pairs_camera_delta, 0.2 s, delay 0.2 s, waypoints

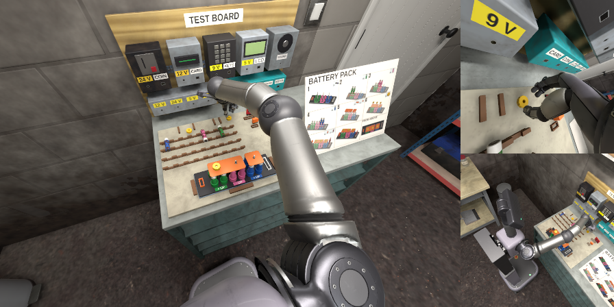R -5 -187 762, 0 61 79, 51 -68 53, 29, tips 12 19 104, 20 60 105, 6 60 106, -8 33 55. Base. Head -25 52. Camera 1384, 0 -61 -79

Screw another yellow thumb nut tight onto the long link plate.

position x=+0 y=+18 z=+25 rotation rx=-0.3 ry=-0.2 rz=+0.1 grip=+1 thumb thumb_x=+0 thumb_y=+0 thumb_z=+0 index index_x=+0 index_y=+0 index_z=+0 middle middle_x=+0 middle_y=-1 middle_z=+0 ring ring_x=+0 ring_y=+0 ring_z=+0 | base forward=+0 left=+0 turn_left=+0.0
